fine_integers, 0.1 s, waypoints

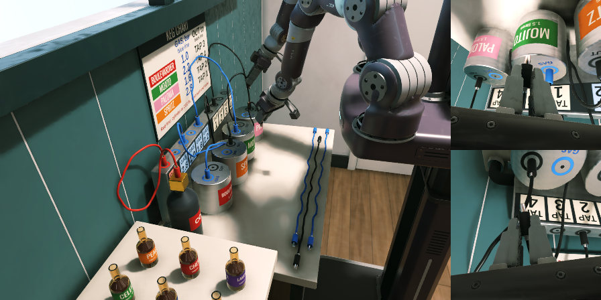R 514 -358 254, 55 6 -84, -29 95 -11, 14. L 415 -147 194, 46 -33 -82, 57 82 -2, 14. Base. Camera 170 891 740, 30 -79 -54, -95 -31 -7
51394,-35797,25428,-4153,25259,-362,1420,41504,-14700,19444,7512,24404,-2558,1374,0,0,0

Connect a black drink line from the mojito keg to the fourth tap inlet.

56898,-34748,26358,-3217,23462,873,16,46744,-18409,19201,5601,22928,-2419,20,30,29,1
